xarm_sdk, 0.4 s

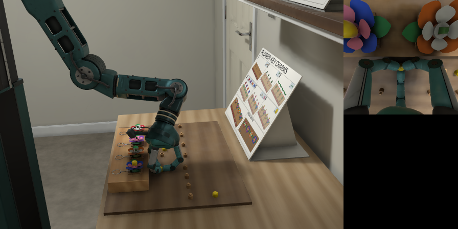R 425 -18 9, -11 -3 -99, 25 97 -6, 10, tips 0 -12 135, 12 7 136, -12 7 136. Base. Camera 707 -1031 592, -21 91 -36, 98 21 -5
arm.set_servo_cartesian([424.9, -17.6, 9.1, -176.7, -5.9, 164.9])
arm.set_gripper_position(55)
arm.move_thumb(0.0, -12.4, 135.2)
arm.move_index(11.7, 6.7, 135.6)
arm.move_middle(-11.6, 6.7, 135.6)
base.move(0.0, 0.0, 0.0)

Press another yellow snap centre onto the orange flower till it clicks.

arm.set_servo_cartesian([424.9, -17.6, 15.6, -176.7, -5.9, 164.9])
arm.set_gripper_position(0)
arm.move_thumb(0.0, -9.4, 134.2)
arm.move_index(6.7, 3.7, 132.6)
arm.move_middle(-6.7, 3.7, 132.6)
